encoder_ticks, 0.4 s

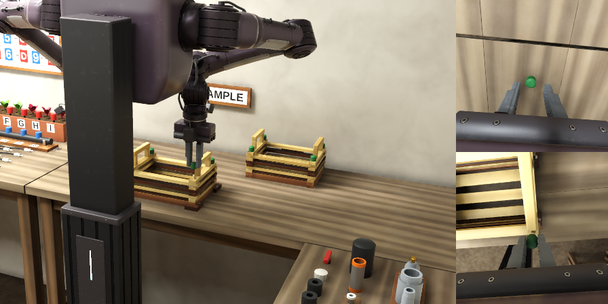R joints 82 28 -118 136 -72 -28 14, 214 -102 939, 0 0 -100, 2 -100 0, 18. L joints 79 71 -122 102 -49 -12 29, 360 375 844, 0 0 -100, 100 2 0, 37. Torso joints 848. Base. Camera -1244 -744 1535, 89 33 -33, 36 -93 4
2982,2366,707,3598,1228,1735,2213,18,2945,2851,664,3205,1493,1912,2377,37,848,0,0,2048

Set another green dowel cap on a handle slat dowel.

2952,2362,685,3559,1254,1706,2176,0,2930,2842,662,3191,1510,1916,2372,37,848,0,0,2048
